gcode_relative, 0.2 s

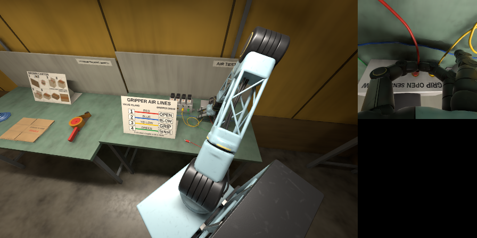R 457 -547 858, 36 -24 -90, 66 75 6, 0, tips 0 -11 156, 30 98 175, 0 10 158, -30 97 175. Base. Camera 1 154 1710, 52 -41 -75, -62 -78 0

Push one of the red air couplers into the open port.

G91 G1 X-0.1 Y0.4 Z0.3
M100 (thumb) 0.0 -15.5 8.1
M100 (index) 0.0 15.7 -9.9
M100 (middle) 0.0 19.1 12.5
M100 (ring) 0.0 19.2 -11.6
